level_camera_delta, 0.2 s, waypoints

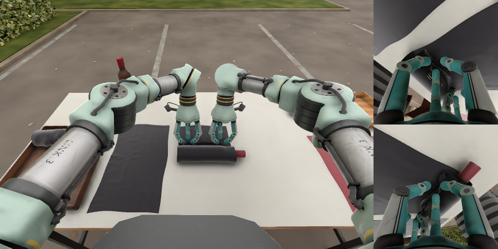R 135 529 444, 0 95 -31, 0 -31 -95, 24, tips 0 -20 146, 17 10 147, -18 10 147. L 4 531 444, 0 95 -31, 1 31 95, 23, tips 0 20 147, 17 -10 147, -17 -10 147. Base. Head 0 45. Camera 1396, 0 71 70, 100 0 0

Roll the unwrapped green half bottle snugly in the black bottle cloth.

R499499510502501500499t500500500i501500500m500500500 L500499511501499501501t500499500i500500500m500500500 B500500500 E500500
